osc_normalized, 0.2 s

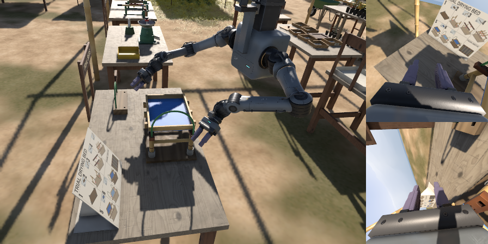R 713 -256 266, 80 26 -54, -52 -13 -84, 36. L 564 390 271, 76 27 -59, 34 -94 0, 42. Base. Camera 1061 1250 1079, -35 -74 -58, -92 39 6

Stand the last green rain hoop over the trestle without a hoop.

[0.046, -0.298, -0.063, -0.011, 0.022, -0.169, 0.23, 0.000, 0.000, 0.000, 0.000, 0.000, 0.000, 0.10, 0.000, 0.000, 0.000]
